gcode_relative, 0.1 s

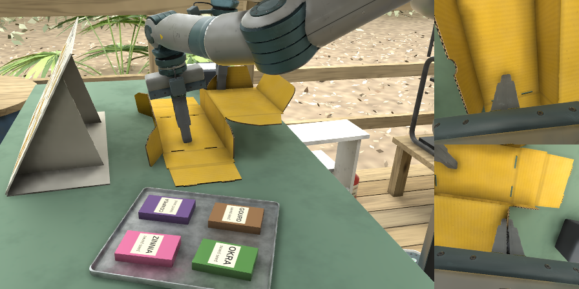R 581 -80 89, 3 0 -100, 36 -93 1, 2. L 637 118 15, -15 -6 -99, -92 -35 17, 0. Base. Camera 440 1044 434, 12 -90 -42, -99 -14 1

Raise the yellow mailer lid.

T1 G91 G1 X-1.8 Y-0.8 Z-1.2 A0.0 B0.0 C0.0 S0.2
T2 G91 G1 X0.3 Y0.1 Z8.3
